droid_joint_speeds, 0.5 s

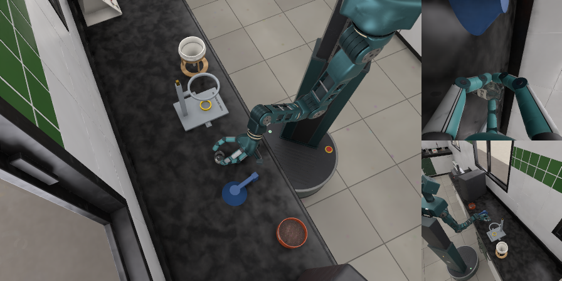R joints 47 6 113 22 -93 19, 457 -325 43, 68 -58 -44, -4 -63 78, 38, tips 0 -9 152, 8 4 152, -55 32 152. Torso joints 702. Base. Camera 871 -176 1227, -37 -18 -91, -35 94 -4

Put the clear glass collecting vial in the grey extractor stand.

[0.01, 0.00, -0.03, 0.01, 0.02, -0.02, 0.75, 0.000, 0.000, 0.000, 0.000, 0.000, 0.000, 0.000, 0.000, 0.000, 0.000, 0.000, 0.000, 0.000]
